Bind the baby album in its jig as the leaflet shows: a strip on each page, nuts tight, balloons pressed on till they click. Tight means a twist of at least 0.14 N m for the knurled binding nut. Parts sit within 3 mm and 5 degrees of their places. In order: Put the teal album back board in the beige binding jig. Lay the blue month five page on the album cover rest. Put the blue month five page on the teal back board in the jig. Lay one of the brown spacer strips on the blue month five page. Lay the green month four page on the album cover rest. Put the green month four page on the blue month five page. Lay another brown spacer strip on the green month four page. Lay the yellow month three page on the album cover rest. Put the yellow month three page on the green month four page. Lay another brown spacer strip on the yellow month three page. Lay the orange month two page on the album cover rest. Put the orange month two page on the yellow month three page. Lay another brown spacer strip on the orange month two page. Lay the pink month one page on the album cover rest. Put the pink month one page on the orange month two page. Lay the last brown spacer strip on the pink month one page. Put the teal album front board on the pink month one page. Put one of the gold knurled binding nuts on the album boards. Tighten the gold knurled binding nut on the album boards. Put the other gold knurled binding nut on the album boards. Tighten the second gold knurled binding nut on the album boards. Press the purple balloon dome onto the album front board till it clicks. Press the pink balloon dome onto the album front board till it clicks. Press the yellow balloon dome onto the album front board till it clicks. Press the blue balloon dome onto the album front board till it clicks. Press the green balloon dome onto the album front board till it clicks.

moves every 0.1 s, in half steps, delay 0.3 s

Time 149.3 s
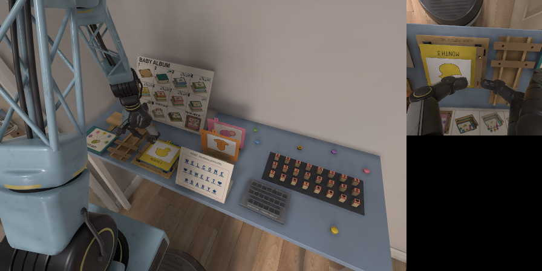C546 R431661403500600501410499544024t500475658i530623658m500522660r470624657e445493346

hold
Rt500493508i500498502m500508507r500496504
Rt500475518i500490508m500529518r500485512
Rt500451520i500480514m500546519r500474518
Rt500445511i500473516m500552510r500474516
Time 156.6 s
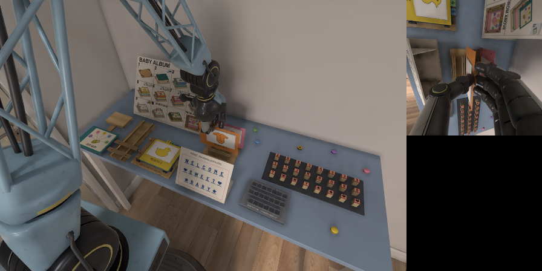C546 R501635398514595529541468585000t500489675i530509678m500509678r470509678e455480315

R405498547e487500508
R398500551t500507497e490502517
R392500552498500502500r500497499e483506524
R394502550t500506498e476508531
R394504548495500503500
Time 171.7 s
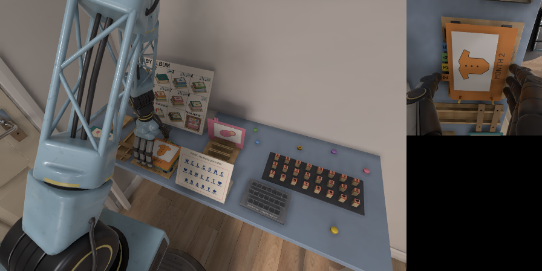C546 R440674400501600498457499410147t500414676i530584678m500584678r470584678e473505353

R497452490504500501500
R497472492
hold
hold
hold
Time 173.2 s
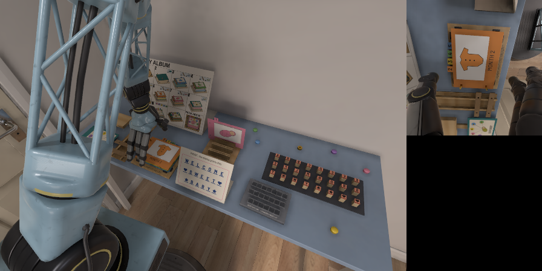C546 R439662399501600500457500409152t500408675i530620661m500590678r470619662e473497343

R477500507t500506500m500494500
R458502512t500509500m500491500
R443504516t500510500m500490500
R441504518t500511500m500490500
R439502518t500509500m500490500
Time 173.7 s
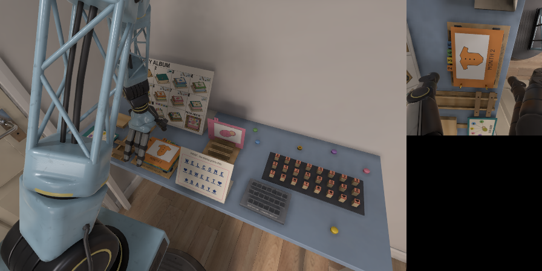C546 R436662400500600500457500410150t500412676i530623658m500585678r470624657e470498345

R439502516t500507500m500490500
R439504516t500506500m500489500
R441504518t500506500m500489500
R445508517t500507500m500489500
R449512515t500508499m500489500
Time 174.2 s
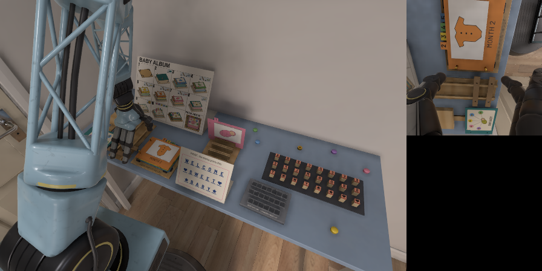C546 R420663404501600500457500410120t500425676i530623658m500569678r470625657e462501352

R462514513t500508499m500488500
R472514510t500508500m500488499
R477514509t500509500m500488493
R479518509t500509500m500488488
R479520509t500510500m500489485
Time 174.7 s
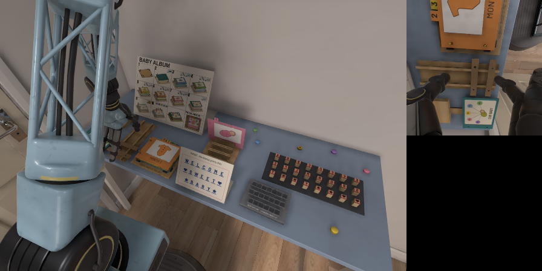C546 R407665408501600500457500410093t500436676i530623658m500552678r470625657e456505359

R481518509t500509500m500490489
R487510506t500510497m500491494
Rt500510492m500490498
Rt500511487m500494499
Rt500511485m500494500
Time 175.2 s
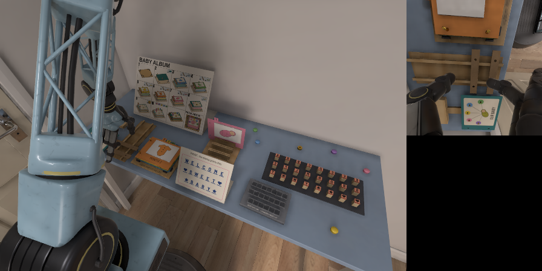C546 R401670411501600500458500409062t500448676i530623658m500533661r470625657e452508364

Rt500510489m500496500
Rt500509494
Rt500507498
Rt500506500
Rt500505501
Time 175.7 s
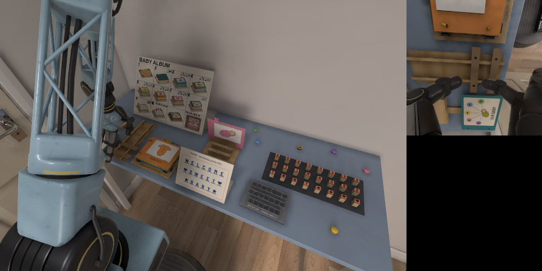C546 R401670411500600500457500409034t500466658i530623658m500523660r470625657e452508364

Rt500502500m500499499
R500504498t500501500m500499500
R503522496495500503500t500503500
R505542497491500507500t500501500i500500499m500497499r500499502
R504544499493502507500t500501500i500501498m500501500r500501500
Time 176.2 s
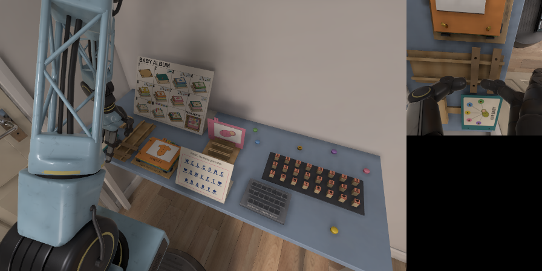C546 R401670411500600500457500410026t500473658i530623658m500522660r470625657e452509364

R502532500t500502500i500503497m500501500
R498516500
R500506500i500505496
Ri500505496
Ri500503497
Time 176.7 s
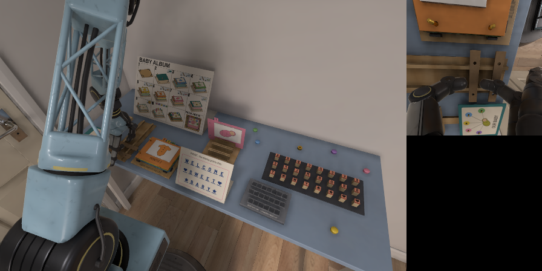C546 R402679410497600495457494410024t500475658i530621661m500522660r470625657e455516371

Rt500501500m500499500
Rt500505500m500495500
Ri500502498
Rm500495500
Rt500504500m500495500
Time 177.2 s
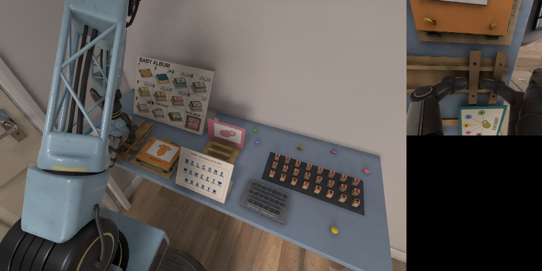C546 R402679410497600496457495410022t500476658i530622659m500522660r470625657e455516371

Rm500495500
Rt500499500m500499500r500499500
Rt500499499i500501499m500498499r500497503
Ri500499500m500498498r500494505
Rt500502499i500499501m500497499r500494505
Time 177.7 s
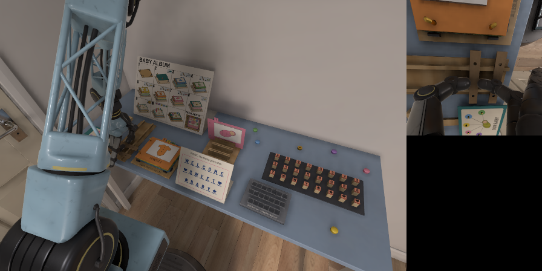C546 R402679410497600496457495410012t500480659i530622659m500516661r470625657e455516370

hold
Ri500501499r500496503
hold
R500496500
R500474500i500499501
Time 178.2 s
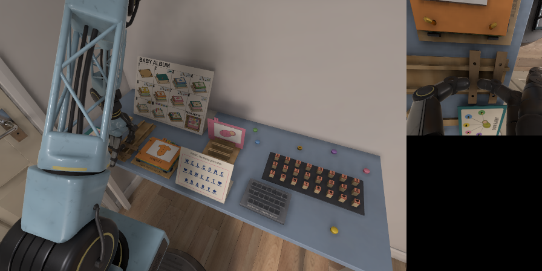C546 R402679410497600496457495410012t500480658i530620662m500516660r470618662e455516370

R502452498500504500500i500498502
R508442497500516500500
R513446496500530498500i500501499
R521468495498548498500
R527488492498564498500
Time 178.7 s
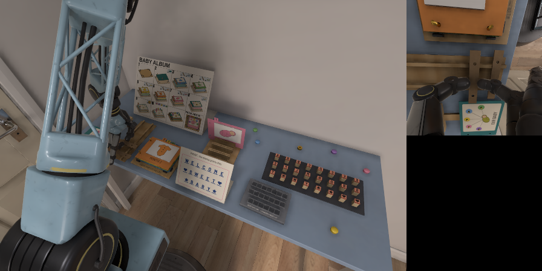C546 R402672410496600496455495411012t500480658i530618663m500516661r470616664e457510365

R531502492500572498500
R531502492501574496500
R532502490501574496500
R532504490501574496500
R531502492501574496500
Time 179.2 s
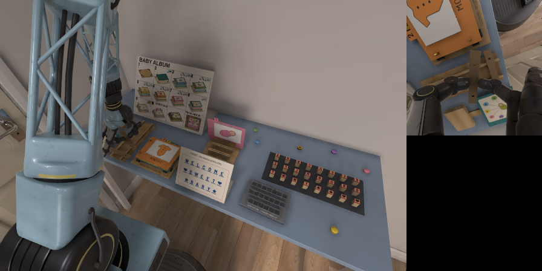C546 R408667409496600498415496447012t500480658i530617664m500516661r470616664e452503358

R531502492501572496500
R531502492501570496500
R527502492501564496500
R521502493500544498500
R517502496500526498500
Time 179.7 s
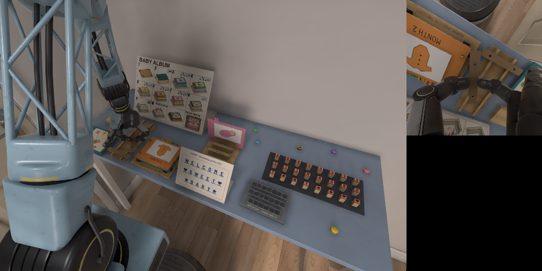C546 R417668406499600500401499514012t500480658i530617664m500516661r470616664e444499354

R515502496
R511500495
R506500497500500500500
hold
hold
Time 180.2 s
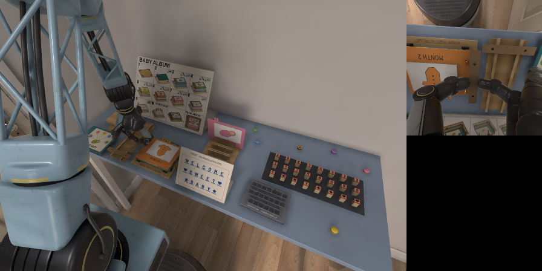C546 R422669405500600500410500543012t500480658i530617664m500516661r470616664e442498353

hold
hold
R508500499
R516502498502500500500t500501499
R518502498502502500500t500501500r500501500
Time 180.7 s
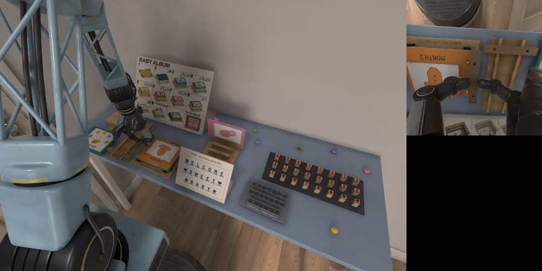C546 R423668405500600500410500543012t500480658i530617664m500516661r470616664e442498353

R514504498i500504497r500501499
R508504499m500498499r500501499
R506506501r500503497
R502508500i500502498
R500512500
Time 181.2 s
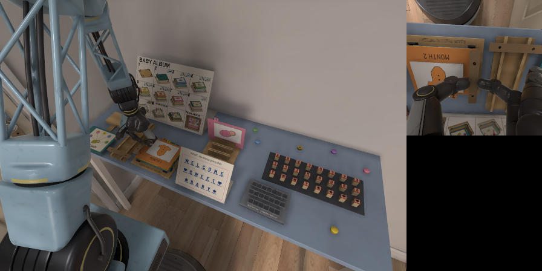C546 R426669404500600501410499544012t500480659i530619662m500515660r470615665e444498353

R500514500
R500514500i500499501r500506495
R500514500i500499501
R500510500
hold
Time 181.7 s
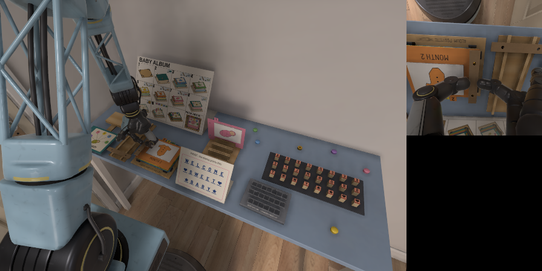C546 R426673405500600501410499544012t500480659i530621660m500515660r470617664e443500356

hold
R500500500
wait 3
R500504500
R500506500t500501499m500499499r500502498
Rt500501500r500501499
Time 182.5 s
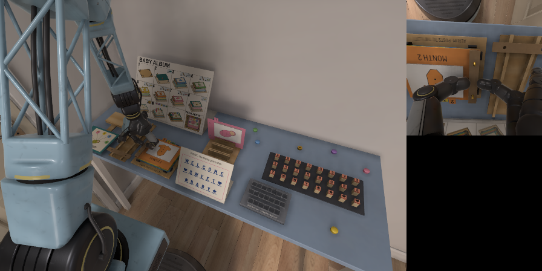C546 R426674405500600501410499544012t500480659i530620661m500515660r470619662e443501357

R500498498t500499500m500501500r500501500
R500496498
R500496500t500498500m500502500
R500496500t500496500i500502498m500505500r500504497
R500492500t500495500i500503497m500506500r500504496
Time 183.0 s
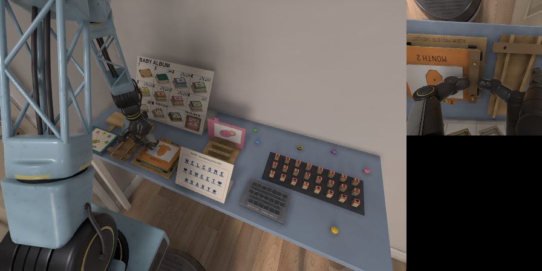C546 R426674405500600501410499544013t500479659i530620661m500516660r470618663e443501357

R502470498t500497499i500504497m500505500r500504497
R506446499r500503497
R517440492
R526452489i500501499r500501499
R521474493
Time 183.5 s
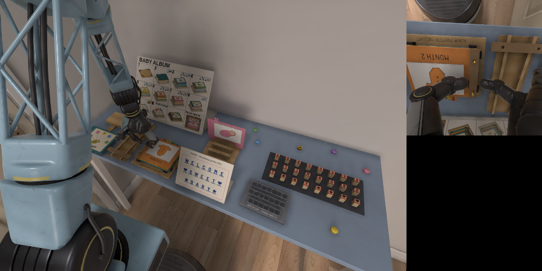C546 R427668404500600501410499544023t500475658i530624658m500522660r470623658e444497352

hold
R500500500
hold
Rt500500501
Rt500493508i500495504m500508507r500495504
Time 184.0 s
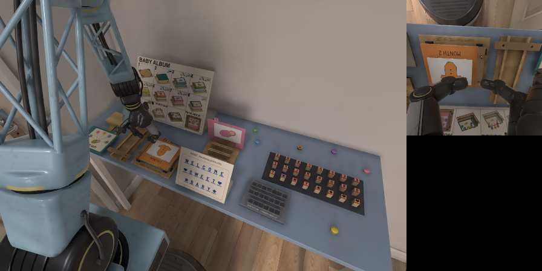C546 R431661403500600501410499544024t500475658i530625657m500522660r470625657e447493345

Rt500473519i500485512m500529518r500485512
Rt500449520i500474518m500546519r500474518
Rt500443511i500472517m500552510r500472517
Rt500460502i500479511r500479511
Rt500480497
